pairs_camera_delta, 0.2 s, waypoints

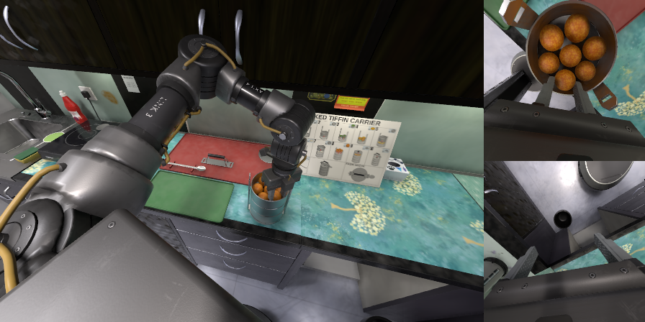R 605 317 156, 0 72 69, -84 -38 39, 110. L 119 114 594, 0 72 69, 93 -25 27, 37. Base. Head 33 44. Camera 663, 0 -72 -69

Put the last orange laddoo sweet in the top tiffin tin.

R: position x=+0 y=+0 z=+0 | L: position x=+0 y=+9 z=+7 rotation rx=+0.1 ry=+0.1 rz=-0.1 grip=-4 | base forward=+0 left=+0 turn_left=+0.0
